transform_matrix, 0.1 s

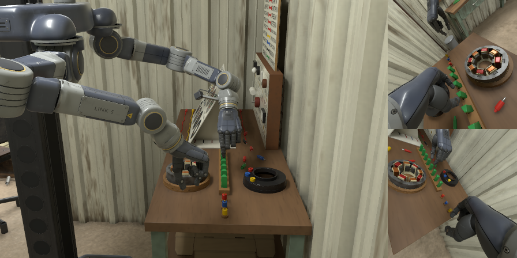R 416 -277 119, 0 0 -100, 82 58 0, 13, tips 15 27 124, 15 67 126, 6 43 74, -10 40 66, -21 39 60. L 506 19 86, 0 0 -100, -1 100 0, 13, tips 15 -27 124, 15 -66 126, 7 -43 74, -10 -40 66, -22 -39 59. Base. Camera 489 -1177 583, -6 94 -33, 100 6 -1
right matrix: -0.579 0.815 0.000 0.416 0.815 0.579 0.001 -0.277 0.001 0.001 -1.000 0.119; gripper: 0.013; thumb: 0.015 0.027 0.124; index: 0.015 0.067 0.126; middle: 0.006 0.043 0.074; ring: -0.010 0.040 0.066; little: -0.021 0.039 0.060
left matrix: -1.000 -0.005 0.002 0.506 -0.005 1.000 0.000 0.019 -0.002 0.000 -1.000 0.086; gripper: 0.013; thumb: 0.015 -0.027 0.124; index: 0.015 -0.066 0.126; middle: 0.007 -0.043 0.074; ring: -0.010 -0.040 0.066; little: -0.022 -0.039 0.059
base: 0.000 0.000 0.000

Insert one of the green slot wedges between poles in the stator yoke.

right index: 0.015 0.067 0.125; middle: 0.006 0.043 0.073
left matrix: -1.000 -0.004 0.003 0.507 -0.004 1.000 0.000 0.019 -0.003 0.000 -1.000 0.084; gripper: 0.012; thumb: 0.015 -0.026 0.124; index: 0.015 -0.065 0.126; little: -0.021 -0.039 0.060
